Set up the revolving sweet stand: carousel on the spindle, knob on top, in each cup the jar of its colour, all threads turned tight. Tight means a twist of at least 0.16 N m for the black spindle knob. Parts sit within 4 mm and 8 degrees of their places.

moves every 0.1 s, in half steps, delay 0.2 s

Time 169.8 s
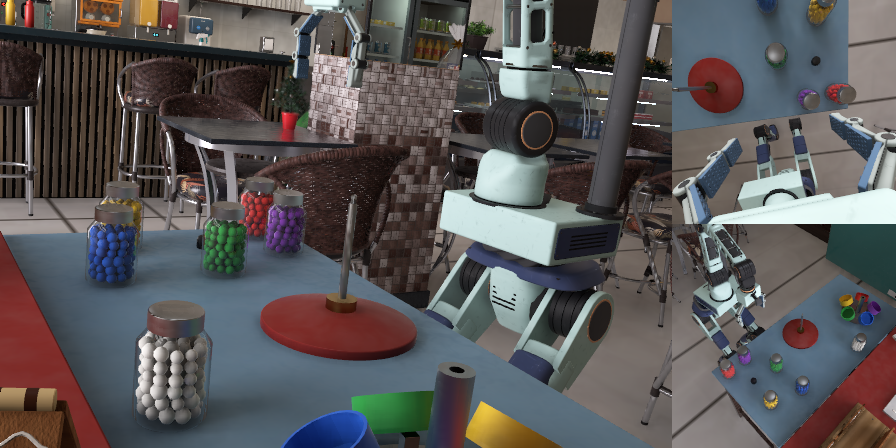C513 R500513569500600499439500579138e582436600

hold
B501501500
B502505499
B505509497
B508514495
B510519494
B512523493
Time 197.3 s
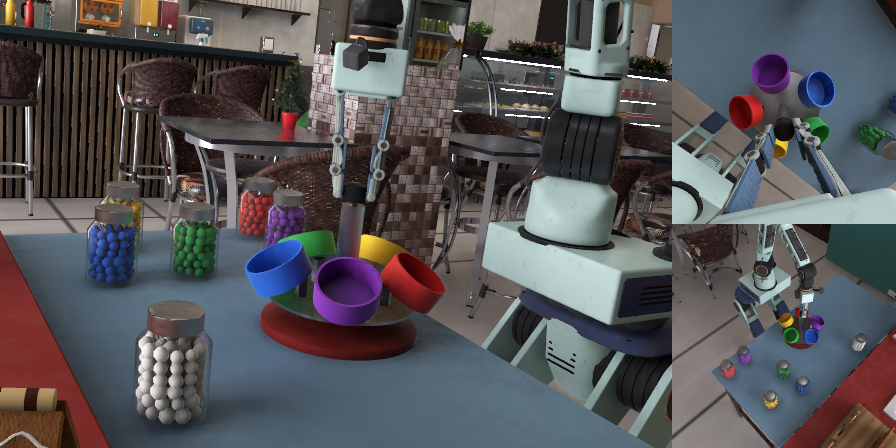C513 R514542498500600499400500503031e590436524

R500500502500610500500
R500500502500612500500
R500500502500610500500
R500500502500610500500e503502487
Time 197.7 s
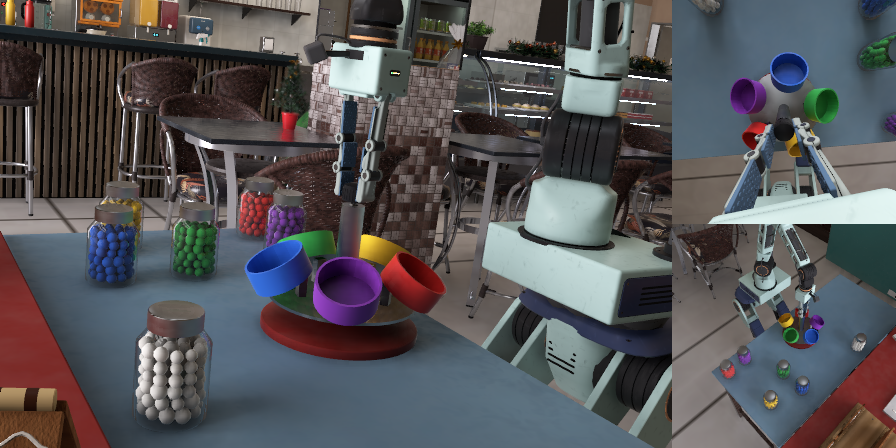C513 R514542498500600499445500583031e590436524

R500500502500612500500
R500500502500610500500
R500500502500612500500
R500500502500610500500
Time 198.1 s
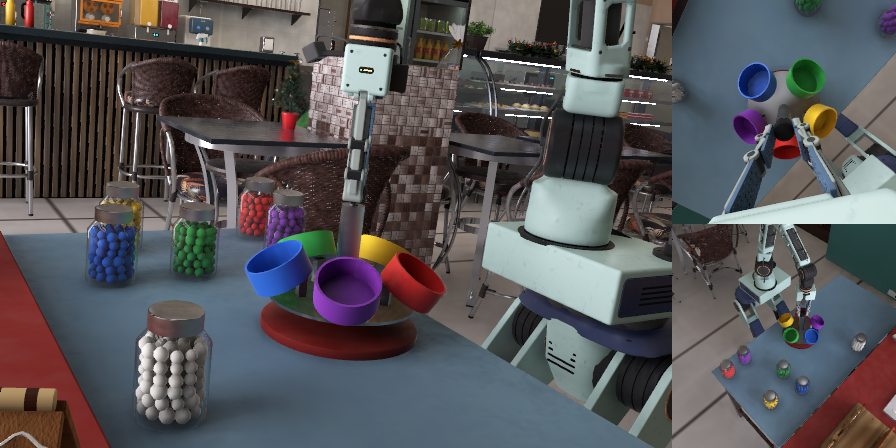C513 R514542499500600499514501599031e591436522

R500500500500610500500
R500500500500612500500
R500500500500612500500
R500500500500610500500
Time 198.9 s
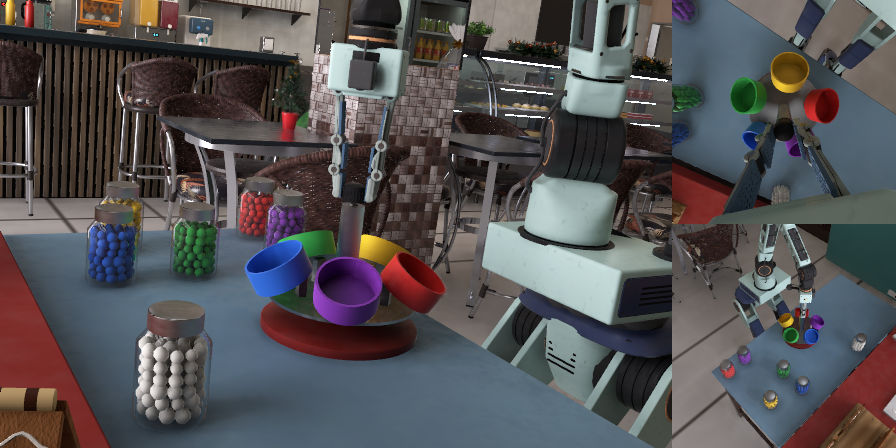C513 R514542499500600499594499466031e592437518

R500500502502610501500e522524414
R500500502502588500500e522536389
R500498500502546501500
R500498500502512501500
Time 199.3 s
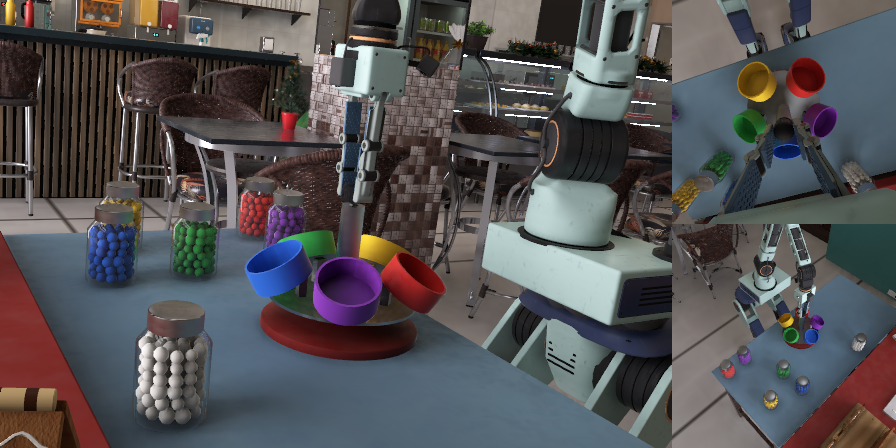C513 R514542499500600498547499412031e595439507

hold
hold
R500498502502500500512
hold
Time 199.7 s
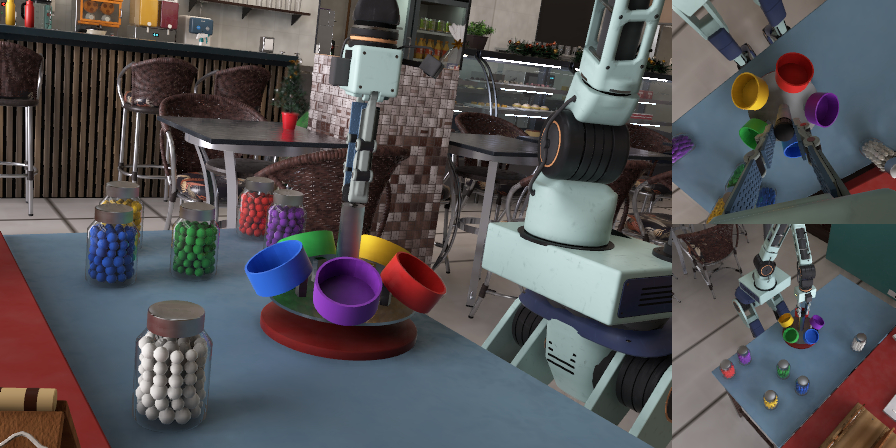C513 R514543499500600499518499402031e597442499

hold
hold
R500502498500478500500e500504492
R500500500500436500500e497494511
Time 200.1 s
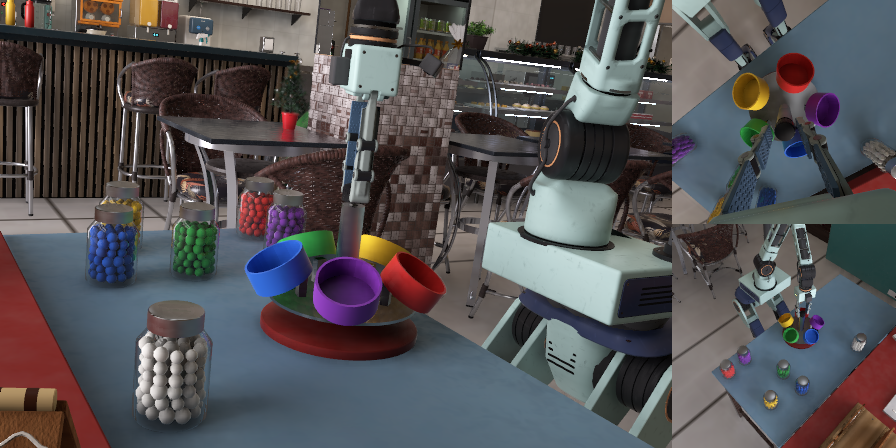C513 R514542499500600499518499402043e597442498

R498500500500402500500
R500500502500390498500
R500500500500390500500e482478577
R500500498498392500500
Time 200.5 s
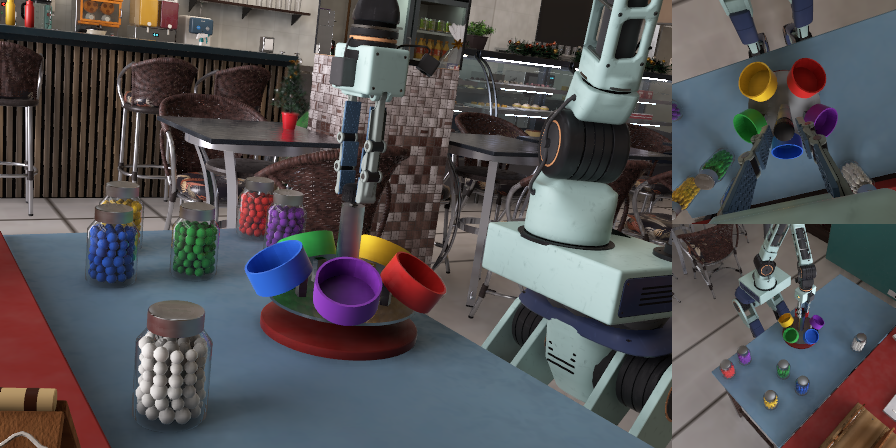C513 R514542499500600499557499418043e596441502

R498500500498392500500
R500500500500390500500
R500500500500388500500
R500500500500390500500
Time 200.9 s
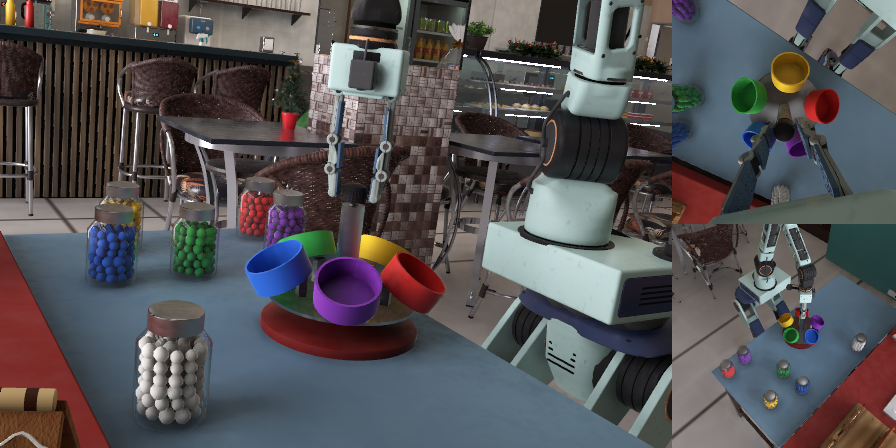C513 R514542499500600499599500487043e593437516

R500500500500390500500
R500500500500390500500
R500500500500392498500
R500500500500390498500
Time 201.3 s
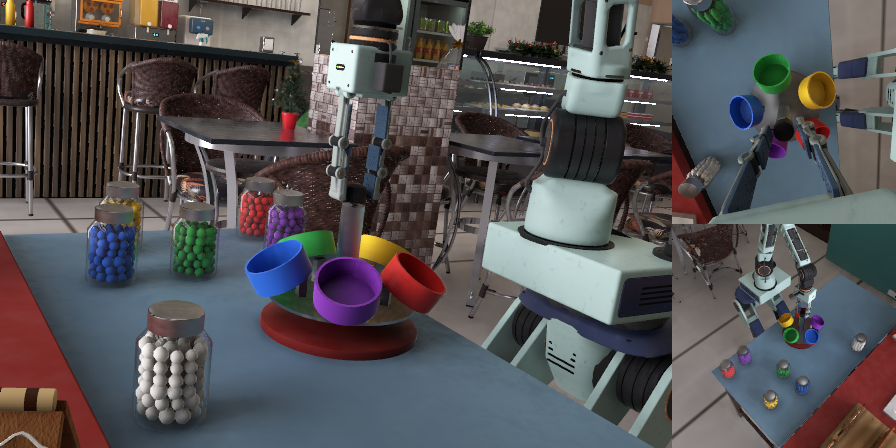C513 R514542499500600499575501566043e592436521

R500500500500390500500
R500500500500388500500
R500500500500390500500
R500500500500390500500
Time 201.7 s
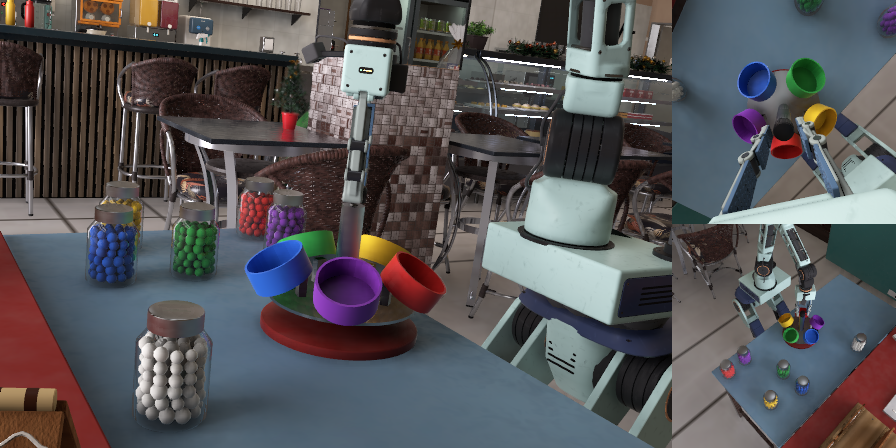C513 R514542499500600499503501600043e591436522

R500500500500390500500
R500500500500390500500
R500500500500388500500
R500500500500390498500
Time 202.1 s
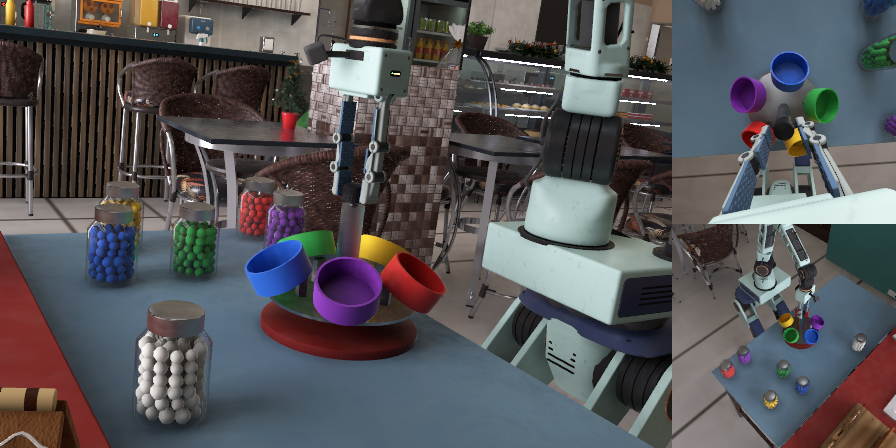C513 R514542499500600499428500569043e590436524

R500502500500388498500e500502494
R500502500500388500500
R500500500500390500500
R499498502500390500500
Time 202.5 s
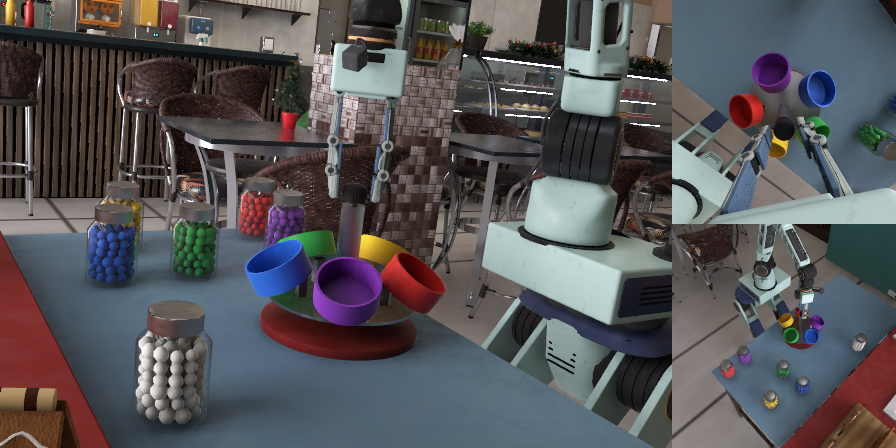C513 R514542499501600499400501503043e590436524

R500500500500388500500
R500500500498390500500
R500500500498390500500
R500500500500390500500
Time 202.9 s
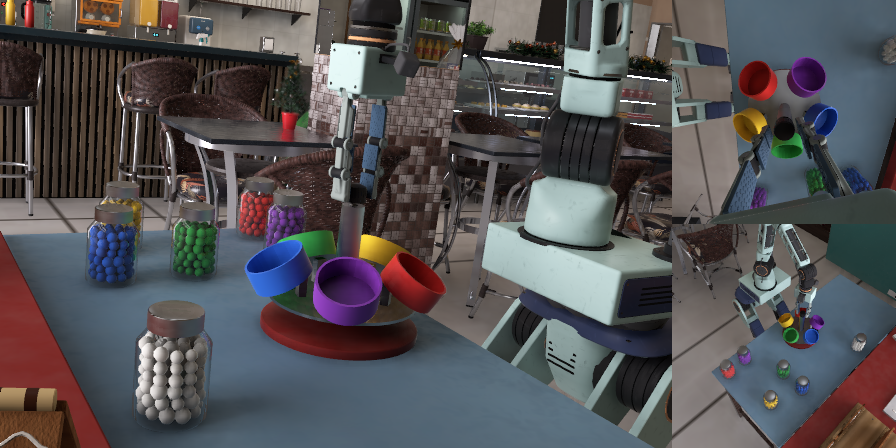C513 R514542499500600500431500427043e590436524

R500500500500410500500
R500500498500454500500
R500500500500486500500
hold
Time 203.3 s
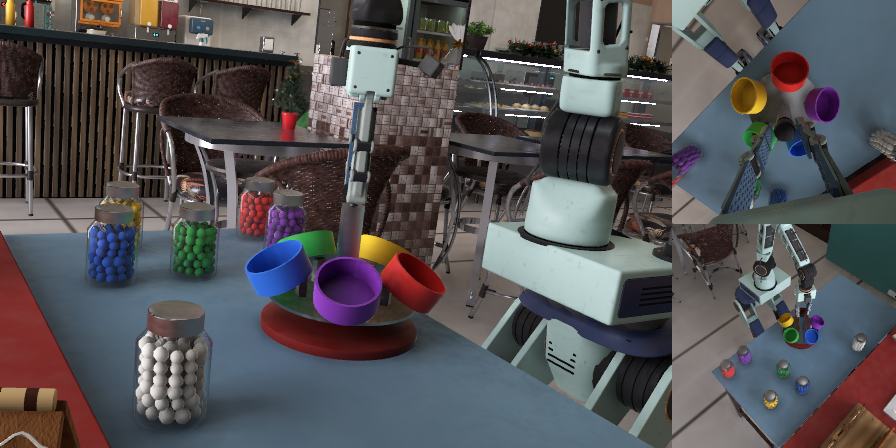C513 R514542499500600499512499401043e590436525

R500500500500502500460
R500500500500502500460
R500500500500500500460
R500500500500500500467
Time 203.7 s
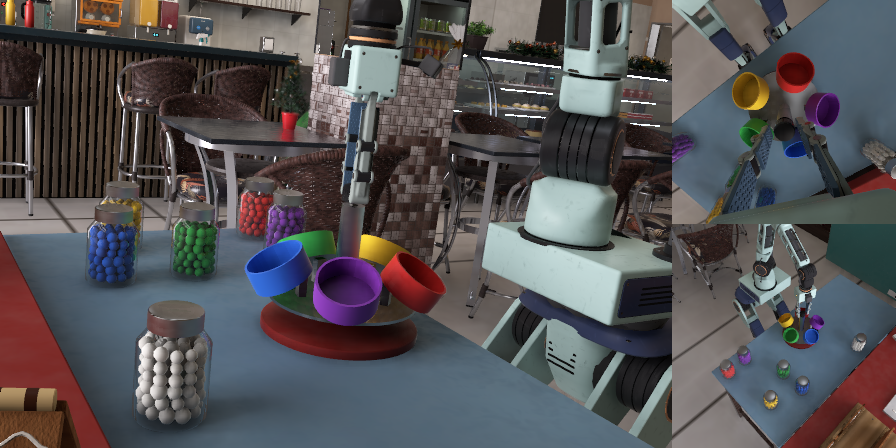C513 R514542499500600499518499402042e590436525

hold
hold
R500500500500522500500
R500500500500564500500
